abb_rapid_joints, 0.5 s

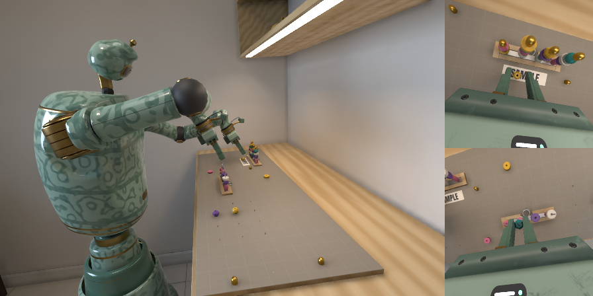R joints 114 6 -99 106 -133 98 69, 463 42 131, 40 2 -91, 4 -100 0, 17. L joints 52 48 -35 107 80 -108 -107, 580 320 65, 48 2 -88, 5 -100 0, 30. Torso joints 273. Base. Camera 443 -843 391, 3 97 -25, 100 -5 -8
T_ROB_R: MoveAbsJ [114.1,6.2,-99.5,106.2,-132.7,98.4,69.3], vmax, fine, tool0;
T_ROB_R: g_MoveTo 17.4;
T_ROB_L: MoveAbsJ [52.2,48.2,-34.8,106.6,80.1,-108.1,-107.5], vmax, fine, tool0;
T_ROB_L: g_MoveTo 30.4;
Set_torso [273.4];
Set_base [0.0,0.0,0.0];

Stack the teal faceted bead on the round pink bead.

T_ROB_R: MoveAbsJ [113.9,5.9,-99.6,105.8,-132.9,98.0,69.0], vmax, fine, tool0;
T_ROB_R: g_MoveTo 11.4;
T_ROB_L: MoveAbsJ [52.2,48.2,-34.7,106.6,80.1,-108.1,-107.5], vmax, fine, tool0;
Set_base [0.0,-0.1,0.0];
